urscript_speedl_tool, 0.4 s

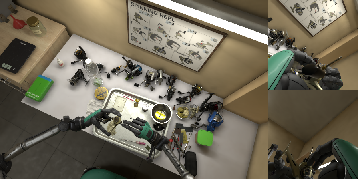R -40 819 141, -90 3 44, -1 -100 4, 20, tips 15 29 125, 23 64 125, 6 64 125, -10 40 66, -21 39 60. L -94 808 144, 90 0 -44, -44 -6 -89, 84, tips 15 5 125, 23 -91 126, 5 -97 126, -10 -43 56, -22 -42 51. Base. Camera 1039, 0 93 36, 100 0 0

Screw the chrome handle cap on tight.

speedl(in_tool([0.000, -0.001, -0.001, 0.00, 0.01, -1.68]), a=5) # right
rq_move(202) # right
set_thumb([0.000, 0.000, 0.000]) # right
set_index([0.000, 0.000, 0.000]) # right
set_middle([0.000, 0.000, 0.000]) # right
set_ring([0.000, 0.000, 0.000]) # right
set_little([0.000, 0.000, 0.000]) # right
speedl(in_tool([0.000, 0.000, 0.000, 0.00, 0.00, 0.00]), a=5) # left
rq_move(71) # left
set_thumb([0.000, 0.000, 0.000]) # left
set_index([0.000, 0.000, 0.000]) # left
set_middle([0.000, 0.000, 0.000]) # left
set_ring([0.000, 0.000, 0.000]) # left
set_little([0.000, 0.000, 0.000]) # left
set_base([0.000, 0.000, 0.000])
